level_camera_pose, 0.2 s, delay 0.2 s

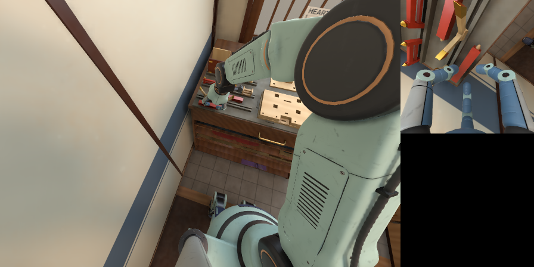R 66 573 427, -10 96 27, -29 23 -93, 38, tips 0 -27 147, 24 13 147, -24 13 146. Base. Camera 641, 0 91 42, 100 0 0
R516643357490596527471523407038t500500500i500500500m500500500 B500500500

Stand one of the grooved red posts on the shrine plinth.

R516644357490596527470523407039
